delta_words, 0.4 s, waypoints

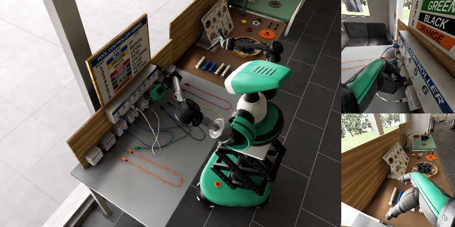R 288 1090 1437, -60 71 36, 52 0 85, 96, tips 15 -12 123, 21 106 124, 4 106 125, -13 107 122, -28 104 102. L -145 1144 1008, -57 77 30, 46 -1 89, 1, tips 16 -36 124, 16 -59 126, 7 -45 63, -10 -42 56, -22 -42 51. Base. Camera 1353, 0 79 61, 100 0 0

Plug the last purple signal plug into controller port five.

R right 0t500500500i500500500m500500500r500500500l500500500 L left 4 up 2 away 3 cw 1 close 1t502484495i503517494m500500500r500500500l500500500 B500500500
